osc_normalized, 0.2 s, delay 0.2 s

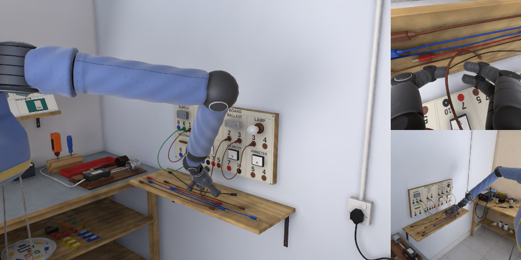R 826 -563 875, 70 -6 -71, 41 85 34, 27, tips 0 -26 159, 15 24 160, -15 24 160. Base. Camera -831 -1059 1577, 92 31 -24, 32 -95 -1

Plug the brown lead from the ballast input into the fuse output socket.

[0.002, 0.002, 0.000, 0.000, 0.000, 0.000, 0.60, 0.000, 0.000, 0.000, 0.000, 0.000, 0.000, 0.000, 0.000, 0.000, 0.000, 0.000, 0.000]
